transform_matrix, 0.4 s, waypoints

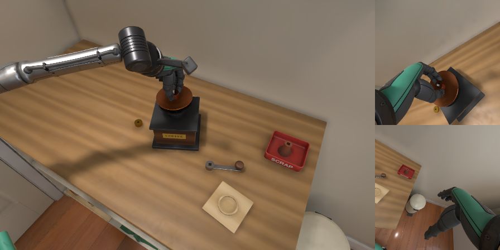R 441 -170 1131, 0 0 -100, 100 0 0, 96, tips 15 -12 123, 21 106 124, 4 106 125, -13 107 122, -28 104 102. L 566 368 1001, 1 0 -100, -92 -40 -1, 19, tips 16 -30 125, 24 -65 126, 7 -64 126, -10 -43 56, -22 -41 51. Base. Camera 270 3 1429, 43 46 -78, 70 -71 -3
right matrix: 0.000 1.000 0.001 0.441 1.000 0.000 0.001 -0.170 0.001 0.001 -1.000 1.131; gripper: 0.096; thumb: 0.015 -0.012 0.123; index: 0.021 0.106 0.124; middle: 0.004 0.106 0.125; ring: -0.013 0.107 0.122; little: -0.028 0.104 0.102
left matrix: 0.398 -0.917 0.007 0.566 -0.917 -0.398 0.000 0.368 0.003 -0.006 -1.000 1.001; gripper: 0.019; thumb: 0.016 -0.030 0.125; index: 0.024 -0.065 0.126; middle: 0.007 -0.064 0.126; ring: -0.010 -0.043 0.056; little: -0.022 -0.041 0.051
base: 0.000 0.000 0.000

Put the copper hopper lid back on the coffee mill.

left matrix: 0.398 -0.917 0.007 0.565 -0.917 -0.398 0.000 0.368 0.003 -0.006 -1.000 0.984; gripper: 0.004; thumb: 0.017 -0.051 0.118; index: 0.022 -0.054 0.122; middle: 0.006 -0.052 0.121; ring: -0.011 -0.042 0.056; little: -0.021 -0.041 0.051
